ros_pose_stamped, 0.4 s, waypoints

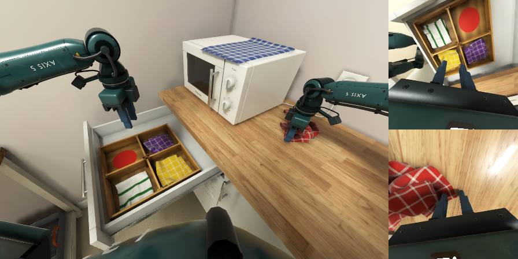R 579 -311 170, -1 1 -100, -88 48 1, 28. L 437 261 300, 1 1 -100, 100 10 1, 31. Base. Head 8 42. Camera 112 12 584, 73 10 -67, 14 -99 0
right_pose: {position: {x: 0.5788, y: -0.3112, z: 0.1699}, orientation: {x: 0.511, y: -0.860, z: -0.005, w: 0.002}}
right_gripper: {position: 0.0278}
left_pose: {position: {x: 0.4373, y: 0.2612, z: 0.2998}, orientation: {x: -0.673, y: -0.740, z: -0.005, w: 0.000}}
left_gripper: {position: 0.0311}
base: {forward: 0.0000, left: 0.0000, turn_left: 0.000}
head: {pan: 0.141, tilt: 0.735}

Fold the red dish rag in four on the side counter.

right_pose: {position: {x: 0.5872, y: -0.3148, z: 0.1687}, orientation: {x: 0.507, y: -0.862, z: -0.001, w: 0.000}}
left_pose: {position: {x: 0.4372, y: 0.2612, z: 0.2994}, orientation: {x: -0.673, y: -0.740, z: -0.005, w: 0.000}}
base: {forward: 0.0000, left: 0.0001, turn_left: 0.000}
head: {pan: 0.144, tilt: 0.733}
